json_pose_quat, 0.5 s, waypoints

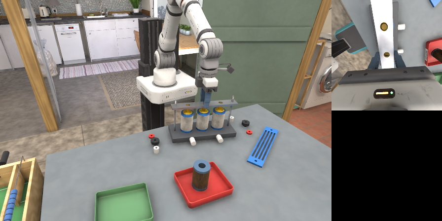R 574 -74 164, 0 0 -100, 95 -31 0, 40. Camera 1187 -577 583, -76 40 -51, 46 89 0
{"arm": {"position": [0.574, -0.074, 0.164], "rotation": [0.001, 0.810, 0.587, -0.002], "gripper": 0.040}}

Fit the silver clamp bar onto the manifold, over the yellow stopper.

{"arm": {"position": [0.573, -0.074, 0.154], "gripper": 0.001}}
